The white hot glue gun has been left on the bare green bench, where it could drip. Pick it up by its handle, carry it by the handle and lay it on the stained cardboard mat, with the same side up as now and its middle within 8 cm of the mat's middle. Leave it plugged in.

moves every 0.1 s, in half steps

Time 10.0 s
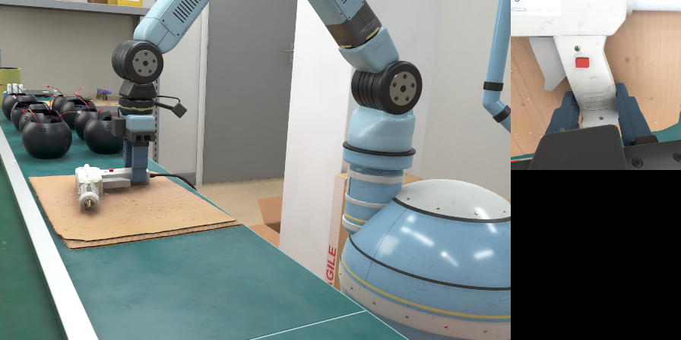C514 R443576516499600499450501587043e508436558

hold
R501496499
R501498499500500500523
hold
hold
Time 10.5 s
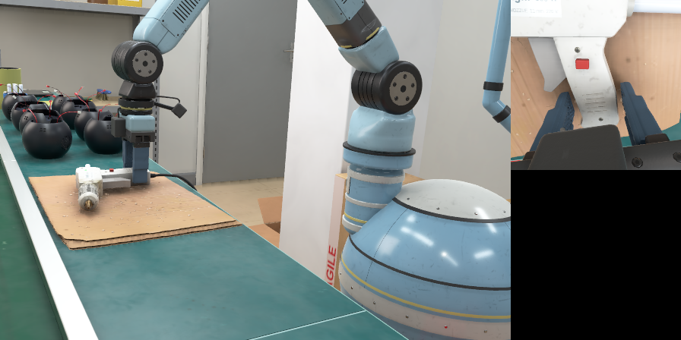C514 R443576516499600499451500587060e508436558

hold
R500496500
R501486501501500499500
R501474501
R503456500
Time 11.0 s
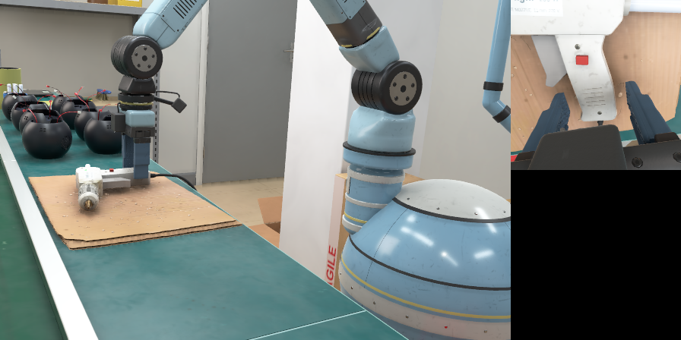C514 R443573516500600499451500587066e509435558

R503440500
R510426505
R518422511
R527428516
R534442517
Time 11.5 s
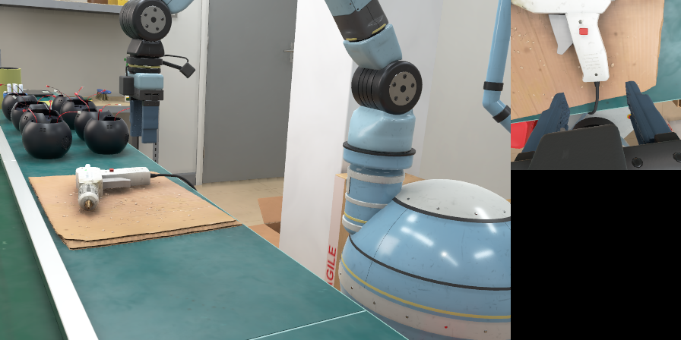C514 R447554519499600499450500587066e519425564

R532456517
R526466514
R516482509
R508492503
hold
